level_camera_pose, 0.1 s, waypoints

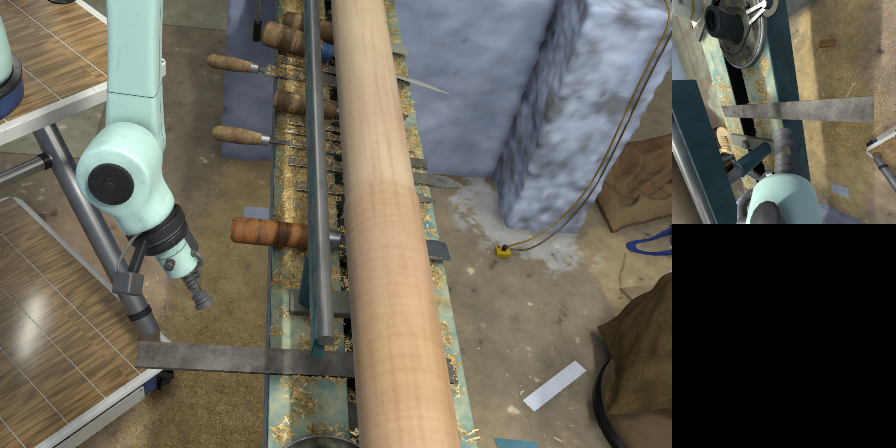R -62 741 595, 50 83 -23, -86 49 -10, 40. Camera 858, 9 70 71, 99 -13 0
R484685399550583477414549490040

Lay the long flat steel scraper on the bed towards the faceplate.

R482684399551582475414550489040
